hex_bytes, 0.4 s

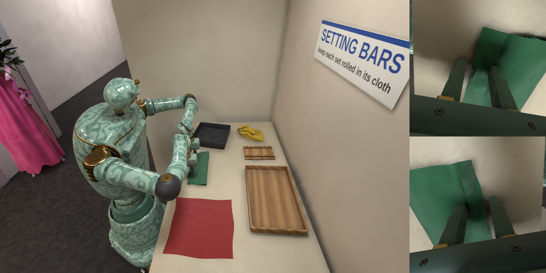R -124 767 763, 8 100 0, -99 8 7, 32. L -115 767 897, 8 100 0, 100 -8 -5, 32. Base. Camera 786, -3 57 82, 100 5 0

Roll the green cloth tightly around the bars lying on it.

7F980A81571F8007F2B638017F68148E48047FFB61800800800
